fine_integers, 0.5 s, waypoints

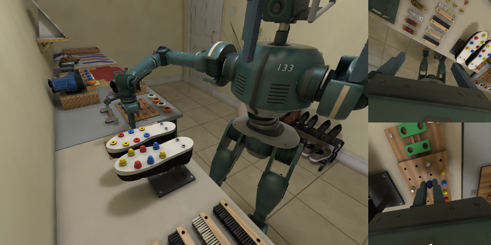R 368 -450 84, 1 1 -100, -27 -96 -1, 15. L 470 151 481, 0 0 -100, 0 -100 0, 110. Base. Camera 728 203 527, -63 -58 -52, -68 74 1
36828,-44998,8430,-31033,4194,-118,1485,47027,15140,48148,-31414,2,-4,11000,0,0,0

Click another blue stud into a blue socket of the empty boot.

38754,-38815,17969,-31054,4196,17,0,47037,15148,48140,-31416,2,-5,11000,-2,-1,0
